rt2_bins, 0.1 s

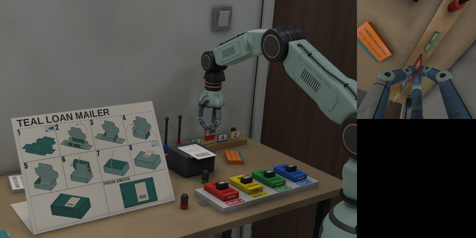R 559 -278 82, 0 0 -100, 91 -42 0, 0, tips 0 -10 146, 6 4 145, -5 4 146. Base. Camera -263 1409 702, 47 -83 -30, -86 -51 5

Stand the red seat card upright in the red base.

0 121 137 136 128 128 128 245 128 128 128 128 128 128 128 128 128 128 128 128
